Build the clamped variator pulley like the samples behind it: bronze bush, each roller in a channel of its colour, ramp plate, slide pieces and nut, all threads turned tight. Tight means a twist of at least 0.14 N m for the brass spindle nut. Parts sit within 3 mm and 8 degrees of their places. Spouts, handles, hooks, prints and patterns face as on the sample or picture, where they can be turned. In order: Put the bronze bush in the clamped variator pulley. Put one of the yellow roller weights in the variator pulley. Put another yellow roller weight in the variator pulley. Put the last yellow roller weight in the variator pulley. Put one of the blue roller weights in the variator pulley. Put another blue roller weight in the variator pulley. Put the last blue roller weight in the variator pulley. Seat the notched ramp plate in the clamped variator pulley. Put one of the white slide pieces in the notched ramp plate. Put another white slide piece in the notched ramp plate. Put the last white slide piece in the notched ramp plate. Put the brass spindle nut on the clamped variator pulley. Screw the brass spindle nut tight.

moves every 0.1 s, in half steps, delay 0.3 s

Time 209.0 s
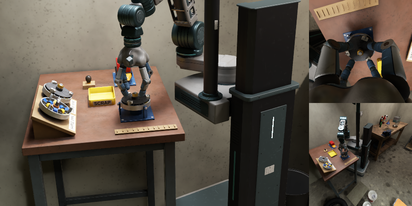C524 R477654636499600499434500575064t500461658i539500658m500543658r461500657e516568694

R528448532479456520500
R528452530480458522500m500499500
R528452530481460524500
R527456529484466521500
R523464524489474517500
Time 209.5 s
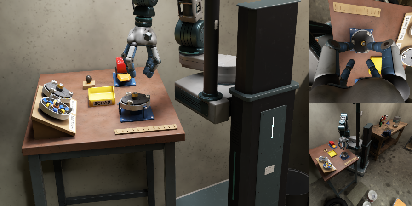C524 R483640643488597481414499551060t500461657i539500658m500540657r461500657e529563712

R517474517493484511500
R511482513498490507500
R506490506499496503500
hold
hold
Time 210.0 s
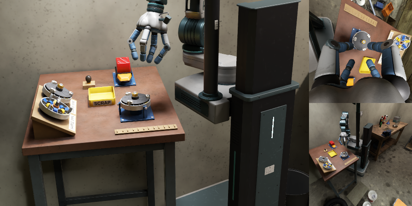C524 R489629649478591466405488529060t500461657i539500658m500539657r461500657e543563731

hold
R500498500
hold
hold
hold
hold
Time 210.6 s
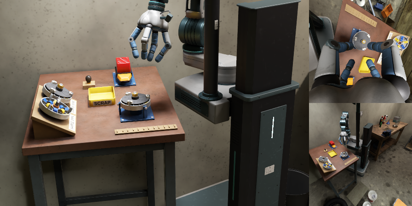C524 R489629649478591465405489529060t500461657i539500658m500539657r461500657e543563732

hold
hold
hold
hold
hold
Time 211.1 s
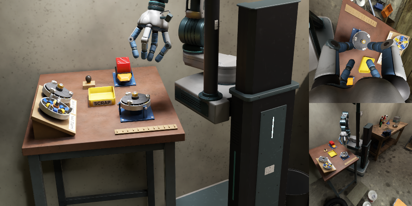C524 R489629649479591465405489529060t500461657i539500658m500539657r461500657e543563732

hold
hold
hold
hold
hold
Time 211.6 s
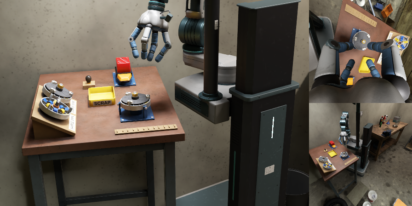C524 R489629649479591465405489529060t500461657i539500658m500539657r461500657e543563732

done
